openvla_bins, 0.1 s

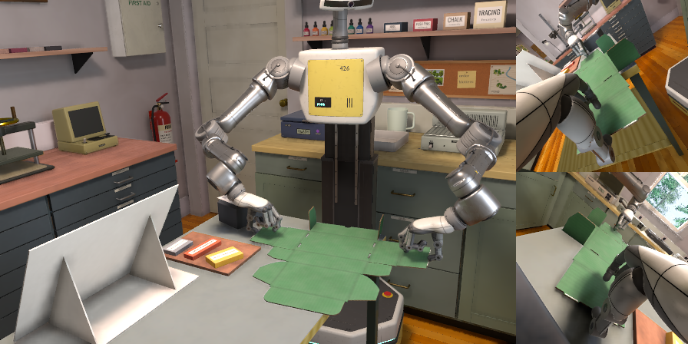R 28 194 1471, 23 95 20, 88 -12 -47, 33, tips 14 14 123, 17 81 123, 7 47 80, -11 44 72. L 452 237 1282, -13 92 37, 90 27 -34, 33, tips 14 -15 122, 17 -81 124, 7 -47 80, -11 -43 72. Base. Camera 637, -5 -95 -30

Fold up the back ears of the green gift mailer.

130 127 131 128 131 130 45 128 129 128 128 128 128 128 128 128 128 128 128 128 128 128 130 130 129 44 128 128 128 128 128 128 128 128 128 128 128 128 128 128 128
